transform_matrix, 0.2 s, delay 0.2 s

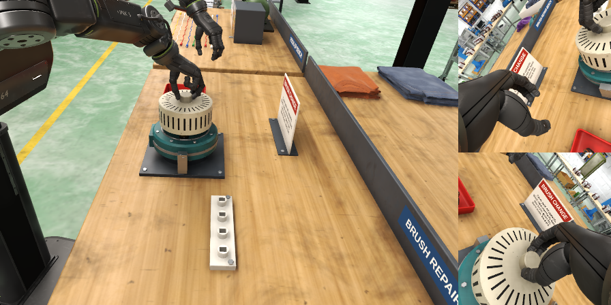R 497 115 1063, -1 1 -100, 82 58 -1, 24, tips 12 20 104, 20 56 105, 5 58 105, -8 36 47, -19 35 43. L 500 331 1102, 0 0 -100, -93 38 0, 40, tips 13 -13 104, 20 -66 105, 5 -66 105, -9 -34 55, -18 -33 49. Base. Camera 731 -655 1435, -12 82 -56, 98 19 7
right matrix: -0.578 0.816 -0.011 0.497 0.816 0.578 0.006 0.115 0.011 -0.006 -1.000 1.063; gripper: 0.024; thumb: 0.012 0.020 0.104; index: 0.020 0.056 0.105; middle: 0.005 0.058 0.105; ring: -0.008 0.036 0.047; little: -0.019 0.035 0.043
left matrix: -0.378 -0.926 -0.004 0.500 -0.926 0.378 -0.001 0.331 0.003 0.003 -1.000 1.102; gripper: 0.040; thumb: 0.013 -0.013 0.104; index: 0.020 -0.066 0.105; middle: 0.005 -0.066 0.105; ring: -0.009 -0.034 0.055; little: -0.018 -0.033 0.049
base: 0.000 0.000 0.000

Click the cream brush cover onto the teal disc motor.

right matrix: -0.578 0.816 -0.011 0.496 0.816 0.578 0.006 0.114 0.011 -0.005 -1.000 1.037; gripper: 0.009; thumb: 0.015 0.046 0.096; index: 0.018 0.043 0.101; middle: 0.005 0.047 0.100; little: -0.018 0.035 0.043
left matrix: -0.378 -0.926 -0.003 0.499 -0.926 0.378 -0.001 0.331 0.002 0.003 -1.000 1.103; thumb: 0.012 -0.013 0.104; index: 0.019 -0.067 0.105
